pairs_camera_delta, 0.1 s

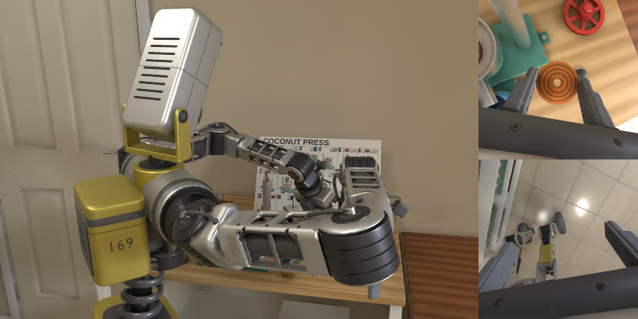R 222 224 948, 3 95 30, 37 27 -89, 110. L 245 168 1400, 41 71 57, 66 20 -73, 50. Base. Camera 720, -3 -95 -30

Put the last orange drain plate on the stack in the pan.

R: position x=+0 y=+0 z=+0 | L: position x=-36 y=-39 z=+32 rotation rx=-0.1 ry=-9.7 rz=-2.4 grip=-5 | base forward=+0 left=+0 turn_left=+0.0
